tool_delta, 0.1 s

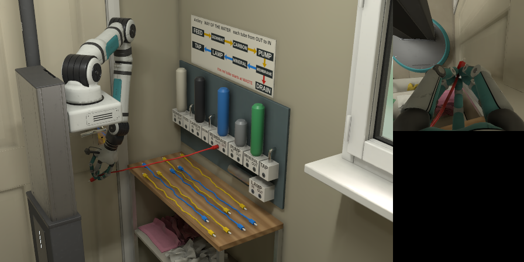R -441 1092 2157, -43 91 2, 33 14 94, 12, tips 0 -14 147, 13 -4 146, 8 11 147, -8 11 146, -13 -4 146. Base. Camera 1956, 0 38 93, 100 1 0

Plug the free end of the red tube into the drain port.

R504499504500500500503t500500500i503499501m500500500r499501500l500500500 B500500500
